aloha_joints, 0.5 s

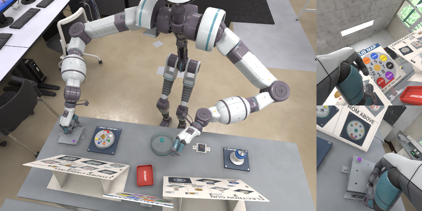R joints 73 66 -74 97 43 -45 50, 748 -435 12, 6 -2 -100, 100 -5 6, 2, tips 24 41 132, 28 73 134, 9 54 89. L joints 41 64 -44 125 -28 -40 88, 701 249 174, 76 -13 -64, -63 12 -77, 14, tips 24 -34 133, 26 -83 136, 9 -54 93. Torso joints 512. Camera 1058 344 1104, -53 -26 -81, -42 91 -2
[0.707, 1.115, -0.774, 2.178, -0.486, -0.697, 1.540, 0.12, 0.024, -0.034, 0.133, 0.026, -0.083, 0.136, 0.009, -0.054, 0.093, 1.283, 1.158, -1.287, 1.697, 0.752, -0.792, 0.865, 0.02, 0.024, 0.041, 0.132, 0.028, 0.073, 0.134, 0.009, 0.054, 0.089, 0.512]

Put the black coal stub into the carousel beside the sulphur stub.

[0.705, 1.112, -0.776, 2.173, -0.488, -0.694, 1.541, 0.12, 0.024, -0.033, 0.133, 0.025, -0.083, 0.135, 0.009, -0.054, 0.093, 1.332, 1.137, -1.260, 1.821, 0.698, -1.002, 1.027, 0.00, 0.026, 0.054, 0.127, 0.030, 0.059, 0.128, 0.009, 0.054, 0.081, 0.514]
